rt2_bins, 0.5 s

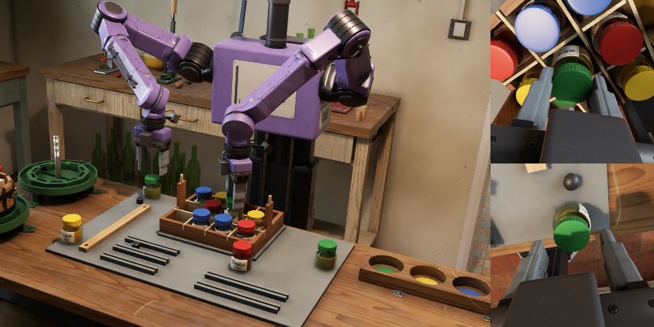R 336 -247 102, 0 0 -100, -5 -100 0, 60. L 434 52 108, 0 0 -100, -74 -68 0, 43. Base. Camera 1813 606 789, -87 -34 -36, -38 92 6

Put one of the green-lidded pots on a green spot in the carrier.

0 127 128 115 128 128 128 92 128 128 119 128 128 128 166 128 128 128
